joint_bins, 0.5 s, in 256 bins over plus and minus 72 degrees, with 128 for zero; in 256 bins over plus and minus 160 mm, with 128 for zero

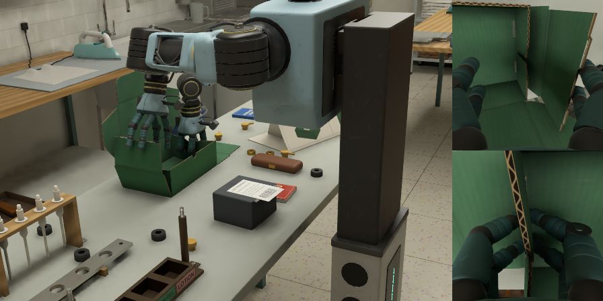R joints 74 40 -104 80 81 -64 -48, 507 -229 18, 0 0 -100, -2 100 0, 0, tips 18 -5 130, 19 8 131, -19 7 128, -19 -5 127. L joints 88 -11 -110 51 -88 91 155, 498 -14 133, -1 33 -94, -4 94 33, 106, tips 18 61 131, 19 -61 131, -19 -61 131, -19 63 131. Torso joints 817. Base. Camera -419 1114 662, 48 -80 -36, -86 -50 -4

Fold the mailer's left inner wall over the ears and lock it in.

128 129 128 129 128 128 128 0 128 128 128 128 128 128 128 128 128 128 128 128 135 165 137 166 131 112 125 152 128 116 121 128 139 122 128 138 122 128 117 123 128 128 128 128
